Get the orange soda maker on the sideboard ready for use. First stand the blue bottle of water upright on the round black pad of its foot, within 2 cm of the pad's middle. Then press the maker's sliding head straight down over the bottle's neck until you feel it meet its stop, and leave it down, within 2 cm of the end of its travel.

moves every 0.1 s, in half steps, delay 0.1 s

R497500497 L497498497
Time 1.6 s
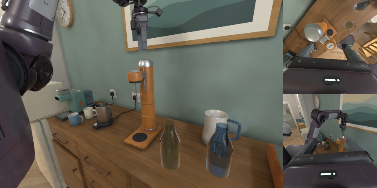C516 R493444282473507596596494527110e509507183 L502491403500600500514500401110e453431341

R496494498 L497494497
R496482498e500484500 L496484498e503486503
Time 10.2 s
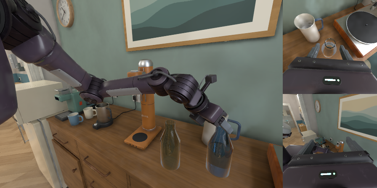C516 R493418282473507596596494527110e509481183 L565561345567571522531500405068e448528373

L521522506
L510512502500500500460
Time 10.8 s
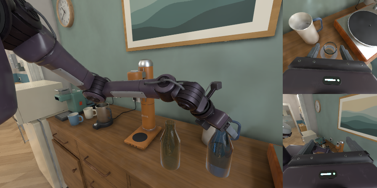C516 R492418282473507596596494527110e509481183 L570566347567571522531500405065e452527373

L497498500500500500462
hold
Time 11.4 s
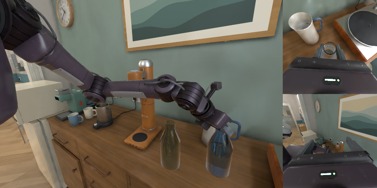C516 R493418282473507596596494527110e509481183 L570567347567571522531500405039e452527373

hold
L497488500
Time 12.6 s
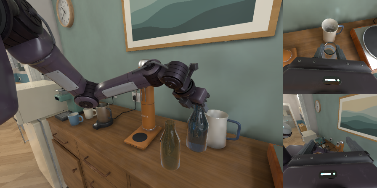C516 R493418282473507596596494527110e509481183 L554552367557571542559500420040e442532371

L421478576502490499500e435512497
L413490564e422508497
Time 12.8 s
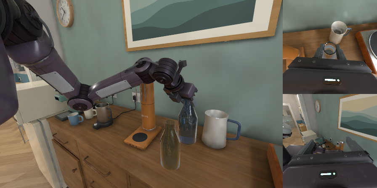C516 R493418283473507596596494527110e509481183 L546549376554571545563500423040e436534370

L406500550502502499500e411506493
L398512528500508500500e397496492
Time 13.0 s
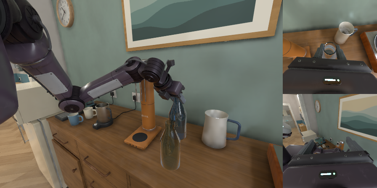C516 R493418283473507596596494527110e509481183 L537549383555571545564500423040e427535369

L396516509500510500500e385478502
L394516495503510500500e378456510
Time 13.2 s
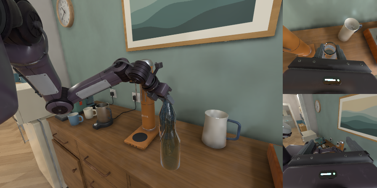C516 R493418283473507596596494527110e509481183 L526551385556571542561499421040e415535368

L397516489503508500500e377440509
L413512489e398436502
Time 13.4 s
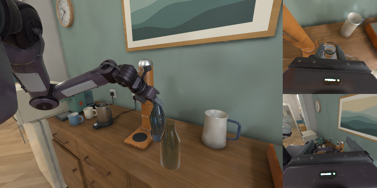C516 R492418283473507596596494527110e509481183 L515553385558570541558499418040e400530369

L430510491501498502500e423440499
L452508493e453458500
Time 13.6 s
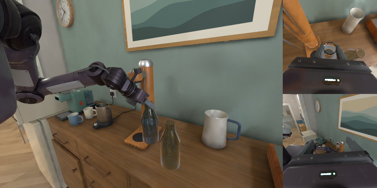C516 R492418283473507596596494527110e509481183 L507554384559570540557499418040e388523369

L471508493500498500500e474472500
L486502496500498500500e490490501
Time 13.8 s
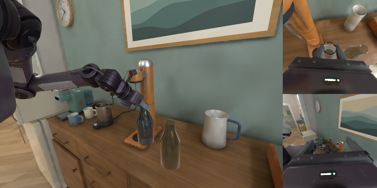C516 R492418283473507596596494527110e509481183 L502556383558571541558500419040e382517369

Le500498500
hold
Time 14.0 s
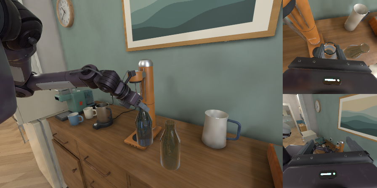C516 R493418283473507596596494527110e509481183 L501557383557571541559500419040e380515369

hold
hold
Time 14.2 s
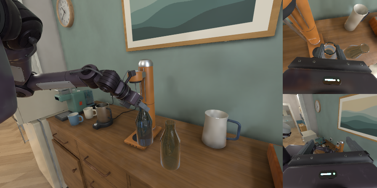C516 R493418283473507596596494527110e509481183 L501556383557571541559500419040e380515369

L497496497
L498498494
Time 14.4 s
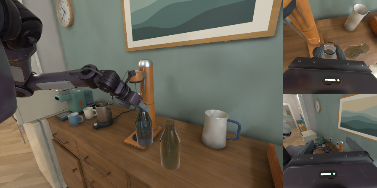C516 R493418283473507596596494527110e509481183 L500557383557571541559500419040e380515369

hold
hold
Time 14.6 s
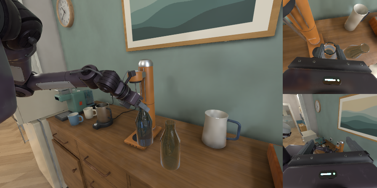C516 R493418283473507596596494527110e509481183 L501557383557571541559500419040e380515369

hold
L494498505
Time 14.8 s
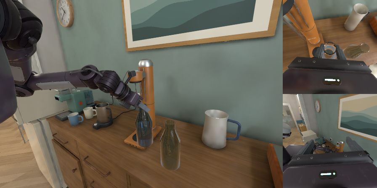C516 R493418283473507596596494527110e509481183 L501557383557571541559500419040e380515369

L489502515
L481506534
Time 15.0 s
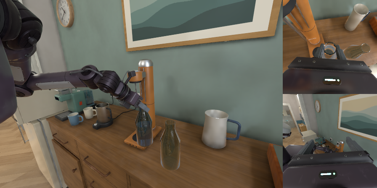C516 R493418283473507596596494527110e509481183 L500557384557571541559500419040e380515369

L476508549
L472506557
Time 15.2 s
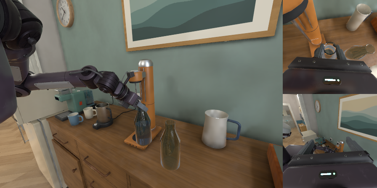C516 R493418283473507596596494527110e509481183 L498558389557571541559500419040e378514368

L472500557e490506482
L480498545e496518477
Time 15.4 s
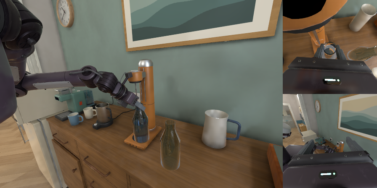C516 R492418283473507596596494527110e509481183 L495560395557571541559500419040e376514365

L487502529e500516482
L493506511502498499500e499506493
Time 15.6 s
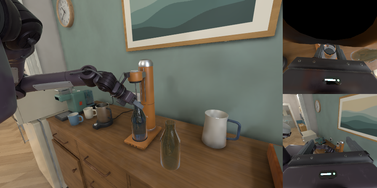C516 R492418283473507596596494527110e509481183 L494560400557571541559500419039e375516363

L494512499500500500528
L496508495
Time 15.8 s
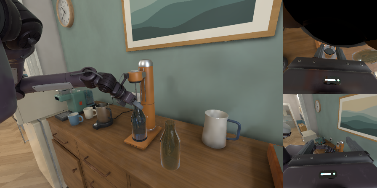C516 R493418283473507596596494527110e509481183 L493562401557571542559500419039e375516362

hold
L496504498
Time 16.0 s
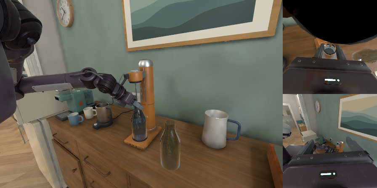C516 R492418282473507596596494527110e509481183 L493562401558570541559500419039e375516362

hold
hold
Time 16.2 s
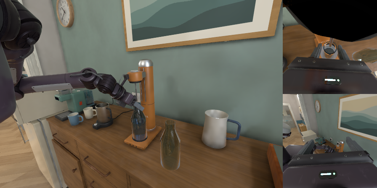C516 R492418282473507596596494527110e509481183 L493562401557571541559500419061e375516361

hold
hold
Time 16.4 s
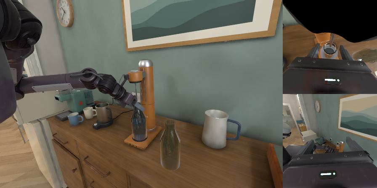C516 R493418283473507596596494527110e509481183 L493562401557571541559500419067e375516362

hold
hold
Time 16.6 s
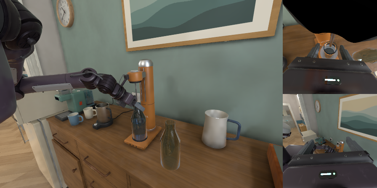C516 R493418283473507596596494527110e509481183 L493562401557571541559500419067e375516362

L491494492500498500516
L481488487500498500536
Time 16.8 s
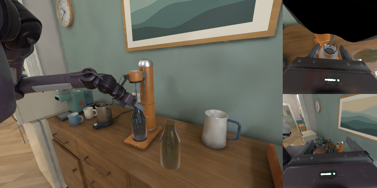C516 R492418283473507596596494527110e509481183 L493562401557571541559500419067e375516362

L471480477e481510456
L465468474502500499500e485528432
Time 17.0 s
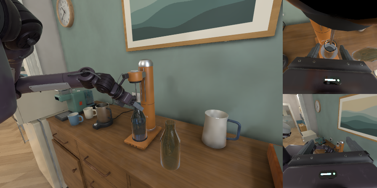C516 R493418283473507596596494527110e509481183 L491561400557571542559500419067e373516360

L475446479e501530455
L488432489e517518504
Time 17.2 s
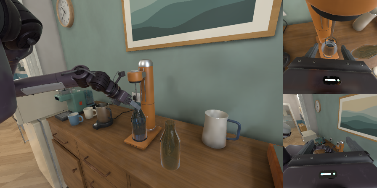C516 R492418283473507596596494527110e509481183 L487557397557571542559500419085e371518352

L497428497e526502546
L498432501e529490567
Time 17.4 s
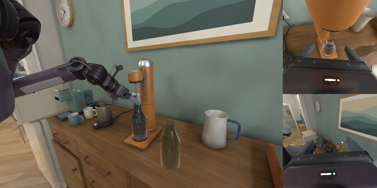C516 R492418282473507596596493527110e509481183 L486551396557570542559500419103e372520351

L497448503e525486558
L498468501
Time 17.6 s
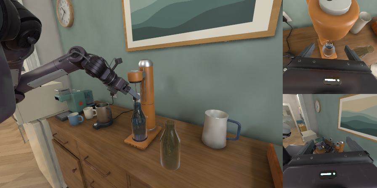C516 R493418283473507596596494527110e509481183 L487542396557570542559500419103e375520357

L499484498
L497492497
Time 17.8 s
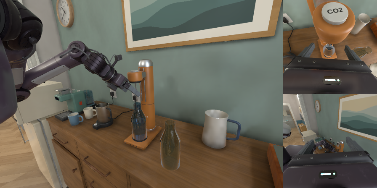C516 R493418283473507596596494527110e509481183 L487540397557570542559500419103e377519361

hold
hold
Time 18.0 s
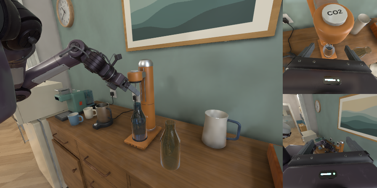C516 R492418283473507596596494527110e509481183 L486539396557570542559500419103e377518362

L501492502
L505480503500498500490
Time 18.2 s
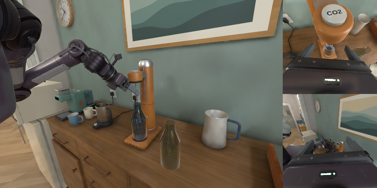C516 R492418282473507596596494527110e509481183 L486539396557570542559500419103e377518362

L512464508e526468562
L516450513500500500500e528442581
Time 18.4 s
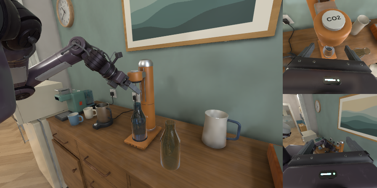C516 R492418282473507596596494527110e509481183 L487537397557570542560500420103e379517366

L517444514e531430581
L519446513e529430569
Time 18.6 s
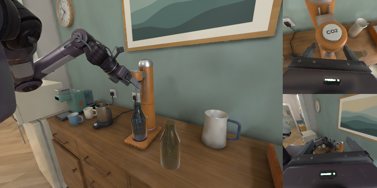C516 R493418283473507596596494527110e509481183 L490531399557570542560500420093e381511374

L515458508e524452548
L508472504500502500460e517474527
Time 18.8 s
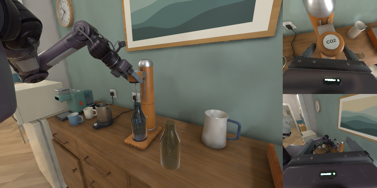C516 R493418283473507596596494527110e509481183 L491526400557571542560500420093e384504381

L502484499500502500460
L499492498500500500473
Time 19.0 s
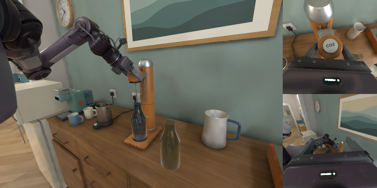C516 R493418283473507596596494527110e509481183 L493523401557571542559500419072e386501384

hold
hold
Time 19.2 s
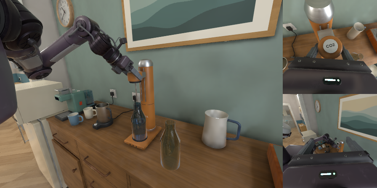C516 R492418283473507596596494527110e509481183 L493523401557571542559500419071e387500385

hold
hold
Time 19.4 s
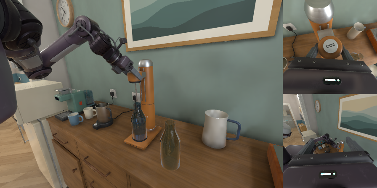C516 R492418283473507596596494527110e509481183 L493523401557571542559500419071e387500385

hold
L499502498
L499514498
L499536498
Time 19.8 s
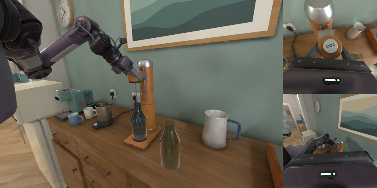C516 R492418283473507596596494527110e509481183 L493523401557571542559500419071e387500385

L499554498
L499562498
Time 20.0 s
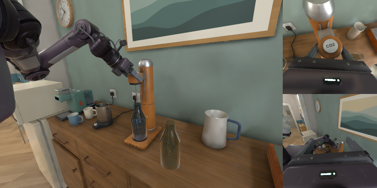C516 R492418282473507596596494527110e509481183 L493526401557570542559500419071e385502382

L497564500e483550454
L497566500e491572440
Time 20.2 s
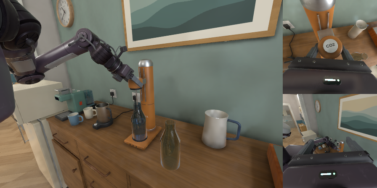C516 R492418282473507596596494527110e509481183 L493533401557570542559500419071e382505378

L499564498e491560440
L499554498
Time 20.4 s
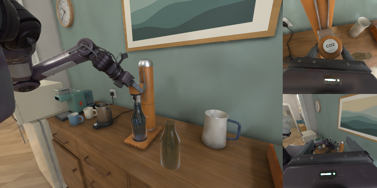C516 R492418282473507596596494527110e509481183 L493540401557570542559500419071e380513371

L499542498
L499530498
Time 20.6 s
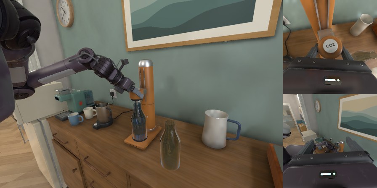C516 R492418282473507596596494527110e509481183 L493546401557570542559500419071e379517366

L499520498
L499514498
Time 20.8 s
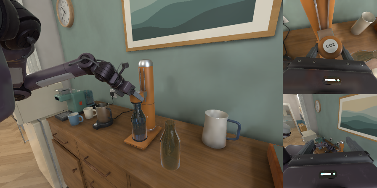C516 R492418282473507596596494527110e509481183 L493549401557570542559500419071e378517364

L499510498
L499506498
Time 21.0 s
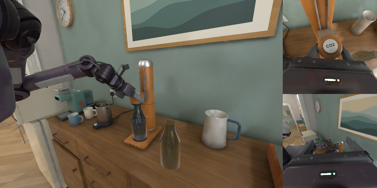C516 R493418283473507596596494527110e509481183 L493551401557571542559500419071e377518363

hold
hold
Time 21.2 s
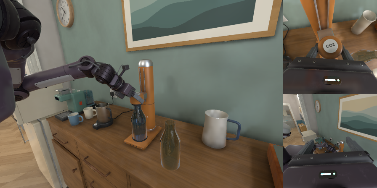C516 R492418282473507596596494527110e509481183 L493551401557570542559500419071e377518363

L499504498
L499502498497498500515
hold
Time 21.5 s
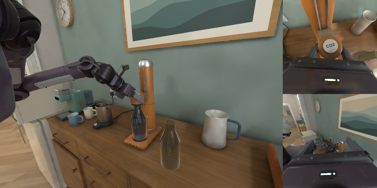C516 R492418282473507596596494527110e509481183 L493551401557570542559500419071e377518363

hold
hold
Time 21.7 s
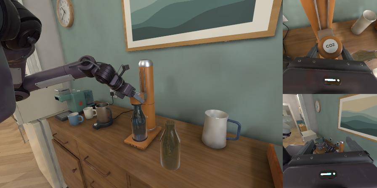C516 R493418282473507596596494527110e509481183 L493551401557571542559500419073e377518363

hold
L497498497
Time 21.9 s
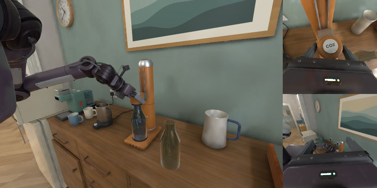C516 R493418283473507596596494527110e509481183 L493552401557571542559500419086e377518363

L496498495502500499518
L487498490
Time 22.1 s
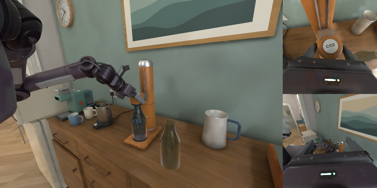C516 R493418283473507596596494527110e509481183 L493552401557571542559499420093e377518363

L476498484
L458496475500502500500e474510444
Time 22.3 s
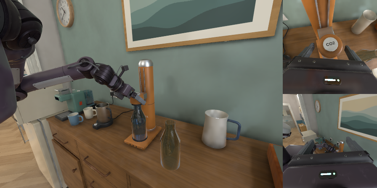C516 R493418283473507596596494527110e509481183 L491552400557570542559500419104e376518361

L442496468500504500500e469522403
L426498476500512500500e470522379
